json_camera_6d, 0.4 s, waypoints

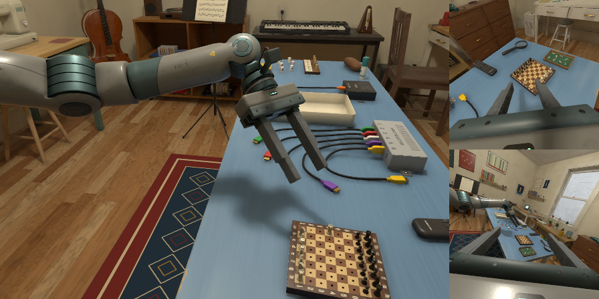R -215 100 120, 68 -31 66, 73 18 -66, 128. L 150 36 574, 44 87 -24, -83 29 -48, 60. Camera 436, -1 -86 -51
{"right": {"position": [-0.215, 0.100, 0.120], "rotation": [-0.092, -0.933, -0.348, 0.726, 0.177, -0.665], "gripper": 0.128}, "left": {"position": [0.150, 0.036, 0.574], "rotation": [0.347, -0.406, -0.846, -0.828, 0.291, -0.479], "gripper": 0.060}}

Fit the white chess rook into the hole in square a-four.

{"right": {"position": [-0.215, 0.100, 0.120], "rotation": [-0.090, -0.933, -0.348, 0.726, 0.177, -0.664], "gripper": 0.128}, "left": {"position": [0.149, 0.033, 0.574], "rotation": [0.346, -0.408, -0.845, -0.830, 0.287, -0.478], "gripper": 0.060}}
